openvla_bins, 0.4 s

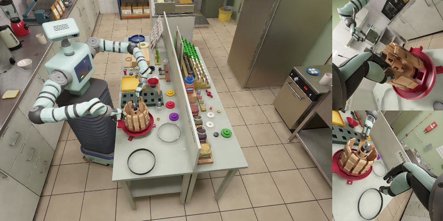R -281 55 1137, 1 68 74, 86 -38 34, 19, tips 12 24 104, 17 55 105, 3 55 105. L -196 -95 1428, 3 84 55, 36 -52 77, 6, tips 12 -31 104, 18 -48 105, 3 -49 105. Base. Camera 1221, 0 -67 -74

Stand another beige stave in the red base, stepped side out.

128 128 128 128 128 128 59 128 128 128 128 128 128 128 128 128 135 137 124 149 118 137 0 128 128 128 128 128 128 128 128 128 128 128 128
